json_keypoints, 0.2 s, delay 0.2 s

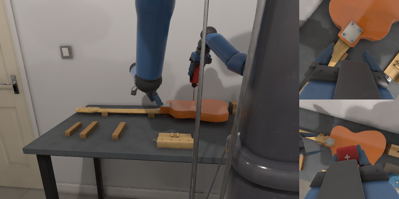R 624 41 260, 42 20 -88, 42 -91 0, 46. L 596 259 100, 23 -44 -87, -88 -47 0, 94. Base. Camera -389 195 391, 96 10 -27, 10 -100 -2
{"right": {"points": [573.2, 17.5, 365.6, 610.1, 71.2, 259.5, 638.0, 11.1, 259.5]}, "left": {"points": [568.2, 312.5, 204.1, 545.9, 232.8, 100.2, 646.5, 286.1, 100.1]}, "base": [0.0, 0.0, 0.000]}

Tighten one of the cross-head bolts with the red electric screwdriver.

{"right": {"points": [573.7, 100.6, 366.2, 605.7, 155.1, 260.4, 636.1, 107.8, 260.2]}, "left": {"points": [567.8, 312.6, 204.3, 545.5, 232.8, 100.5, 646.1, 286.1, 100.3]}, "base": [0.1, 0.0, 0.000]}
